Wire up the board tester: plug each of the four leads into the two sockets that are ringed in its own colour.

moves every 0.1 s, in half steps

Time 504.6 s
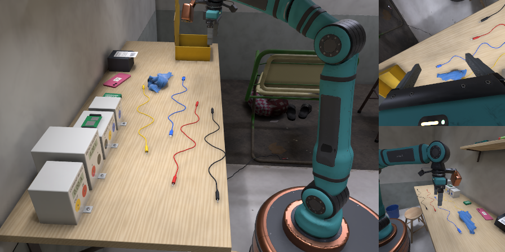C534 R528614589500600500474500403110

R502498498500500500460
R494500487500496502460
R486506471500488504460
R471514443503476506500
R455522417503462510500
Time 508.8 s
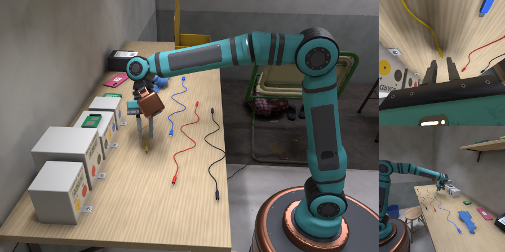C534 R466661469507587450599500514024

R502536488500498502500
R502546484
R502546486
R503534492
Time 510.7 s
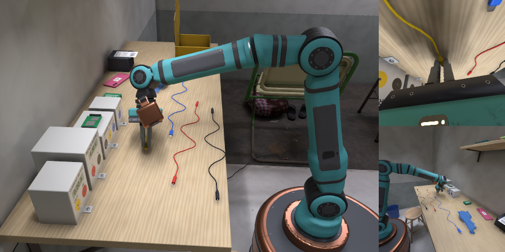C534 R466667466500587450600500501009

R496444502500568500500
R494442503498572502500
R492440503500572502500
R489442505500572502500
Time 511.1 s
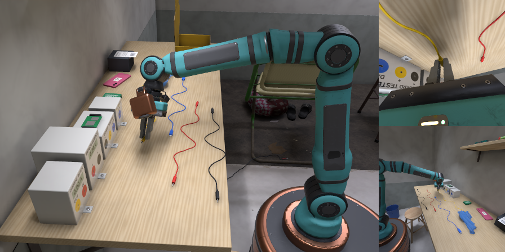C534 R465658466482587453593500464009

R481446508500572502500
R471458512500574502500
R460474515500574502500
R454494516500574502500
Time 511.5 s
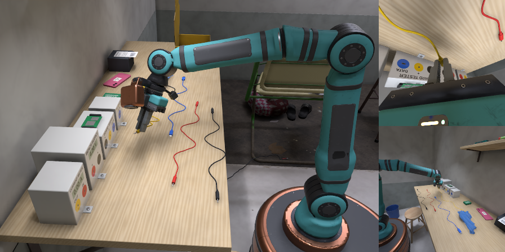C534 R461651468465587465572500430009

R452512516500574502500
R455526514500574502500
R461534511500572502500
R465536510500570502500
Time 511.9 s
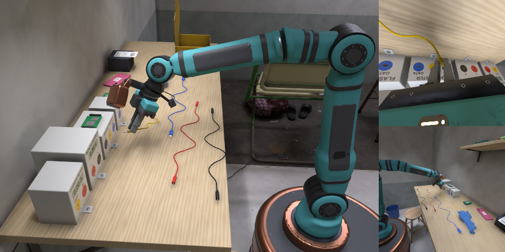C534 R453654470454587481538500408009

R469534508500568500500
R469528508500560500500
R470518506500550500500
R474510505502534502500
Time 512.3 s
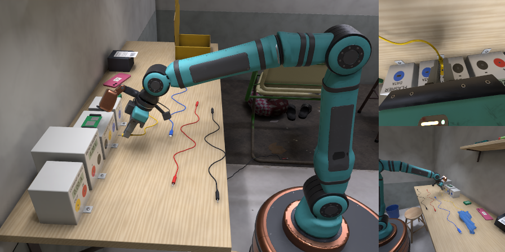C534 R448660471450587497505500400009

R478504503502522502500
R486500502
R492498501
hold
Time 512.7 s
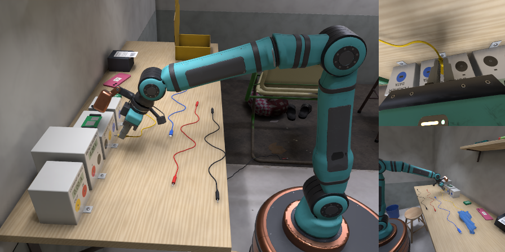C534 R445660471450586503496501400009

R498498502
hold
hold
hold
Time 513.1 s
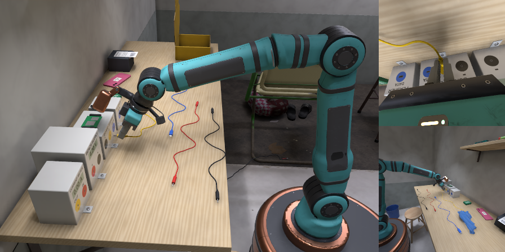C534 R445661472450586503496501400009

hold
R496496500
R490496501
R486496502
R486498502
